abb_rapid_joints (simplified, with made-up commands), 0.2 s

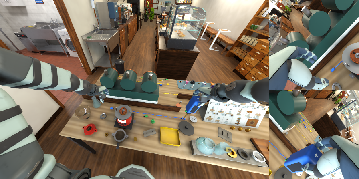R joints 169 37 20 124 37 -8 -23, 472 -251 1192, 1 0 -100, 100 6 1, 35, tips 13 15 104, 20 63 105, 6 64 105, -8 32 49. L joints 160 14 -9 126 -2 2 -14, 473 268 1110, -2 -6 -100, -100 -2 3, 53, tips 12 -7 104, 20 -72 106, 5 -72 106, -8 -33 55. Torso joints 828. Base. Head 10 45. Camera 133 13 1564, 70 12 -71, 18 -98 0
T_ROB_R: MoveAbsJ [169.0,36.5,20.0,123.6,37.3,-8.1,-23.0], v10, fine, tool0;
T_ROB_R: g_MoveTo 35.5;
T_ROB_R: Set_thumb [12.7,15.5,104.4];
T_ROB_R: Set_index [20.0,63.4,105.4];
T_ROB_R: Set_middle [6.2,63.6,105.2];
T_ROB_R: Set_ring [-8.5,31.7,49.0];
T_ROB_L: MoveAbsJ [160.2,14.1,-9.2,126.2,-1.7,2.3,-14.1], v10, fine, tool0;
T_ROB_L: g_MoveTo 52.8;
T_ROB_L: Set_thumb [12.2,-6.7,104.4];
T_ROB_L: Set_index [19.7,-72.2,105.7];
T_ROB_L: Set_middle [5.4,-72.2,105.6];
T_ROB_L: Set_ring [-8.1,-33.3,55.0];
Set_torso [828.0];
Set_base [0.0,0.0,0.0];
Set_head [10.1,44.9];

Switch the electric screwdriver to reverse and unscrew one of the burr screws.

T_ROB_R: MoveAbsJ [166.0,33.9,24.1,122.5,33.8,-9.8,-24.9], v200, fine, tool0;
T_ROB_R: g_MoveTo 20.4;
T_ROB_R: Set_thumb [17.4,55.9,87.1];
T_ROB_R: Set_index [17.7,41.5,99.3];
T_ROB_R: Set_middle [4.9,42.7,97.7];
T_ROB_R: Set_ring [-8.5,31.2,48.7];
T_ROB_L: MoveAbsJ [159.7,18.9,-10.0,121.8,-4.4,-5.0,-12.8], v100, fine, tool0;
T_ROB_L: g_MoveTo 72.1;
T_ROB_L: Set_thumb [12.2,4.3,104.4];
T_ROB_L: Set_index [19.7,-83.1,105.7];
T_ROB_L: Set_middle [5.4,-83.1,105.6];
T_ROB_L: Set_ring [-8.1,-33.4,54.7];
